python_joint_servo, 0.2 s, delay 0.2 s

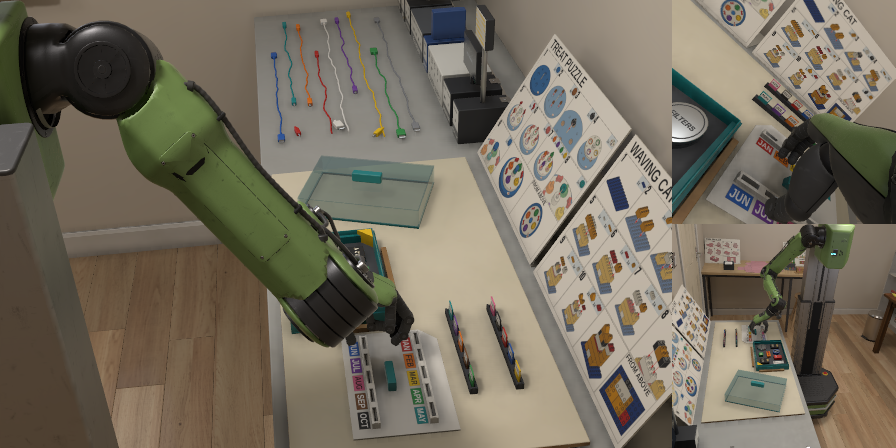R joints -26 38 106 -94 102, 228 -450 877, -15 1 -99, -4 -100 0, 52, tips 15 13 124, 23 80 125, 6 81 125, -10 40 66. Torso joints 870. Base. Camera -821 -354 1789, 83 -4 -55, -8 -100 -5
arm.servo_j([-0.459, 0.659, 1.858, -1.634, 1.786])
arm.gripper.move(0.052)
arm.move_thumb(0.015, 0.013, 0.124)
arm.move_index(0.023, 0.080, 0.125)
arm.move_middle(0.006, 0.081, 0.125)
arm.move_ring(-0.010, 0.040, 0.066)
torso.move(0.870)
base.move(0.000, 0.000, 0.000)

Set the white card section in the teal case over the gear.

arm.servo_j([-0.476, 0.664, 1.856, -1.636, 1.782])
arm.gripper.move(0.041)
arm.move_thumb(0.015, 0.021, 0.124)
arm.move_index(0.023, 0.072, 0.125)
arm.move_middle(0.006, 0.073, 0.125)
arm.move_ring(-0.010, 0.041, 0.065)
